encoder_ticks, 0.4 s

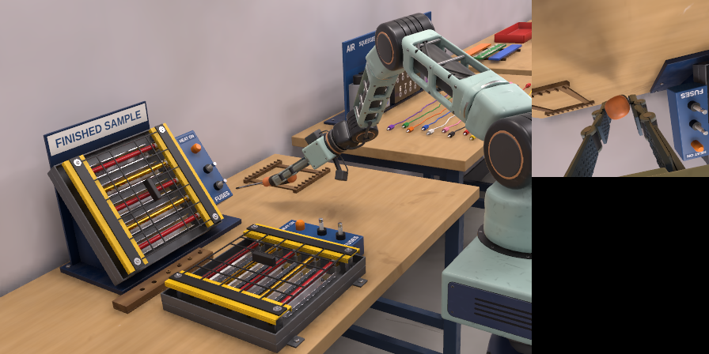R joints 30 66 -9 72 103 37 57, 753 -326 98, 82 8 -57, -9 100 1, 33. Torso joints 454. Base. Camera -240 946 714, 60 -72 -36, -79 -61 -8
2389,2802,1949,2863,3221,2473,2692,33,454,0,0,2048

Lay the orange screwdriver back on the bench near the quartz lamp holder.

2412,2955,2026,2734,3479,2487,2462,0,454,0,0,2048
